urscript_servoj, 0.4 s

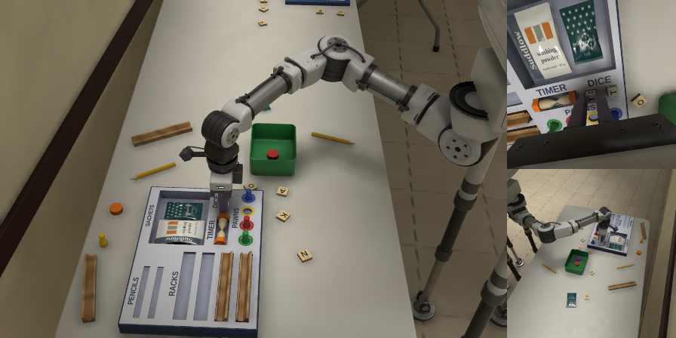R joints 37 103 -94 90 103 -86 52, 791 76 54, 0 0 -100, -1 -100 0, 17. Torso joints 472. Base. Camera 692 1018 1056, 2 -73 -69, -100 -4 1
servoj([0.6504, 1.8000, -1.6376, 1.5655, 1.7995, -1.5072, 0.9077])
rq_move(216)
set_torso([0.472])
set_base([0.000, 0.000, 0.0000])

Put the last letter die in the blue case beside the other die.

servoj([0.6494, 1.7927, -1.6424, 1.5674, 1.7922, -1.5019, 0.9095])
rq_move(193)
set_base([0.000, 0.000, -0.0002])
